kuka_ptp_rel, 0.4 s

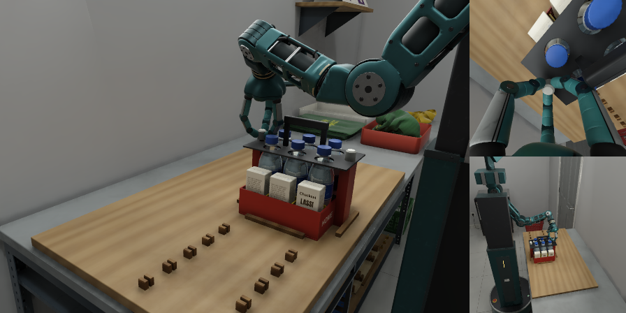R joints 95 27 84 -45 -87 -118, -60 -479 201, -15 -8 -99, 95 28 -17, 14, tips 0 -13 150, 13 7 151, -16 9 151. Torso joints 831. Base. Camera 689 -18 434, -76 -56 -32, -60 80 3

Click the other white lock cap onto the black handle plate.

PTP_REL {A1 0.00, A2 -0.39, A3 -1.23, A4 -0.05, A5 1.13, A6 1.13}
GRIP(23.9)
SET_thumb({thumb_x 0.0, thumb_y -1.0, thumb_z 1.0})
SET_index({index_x 0.0, index_y 0.0, index_z 1.0})
SET_middle({middle_x 0.1, middle_y 1.0, middle_z 0.8})
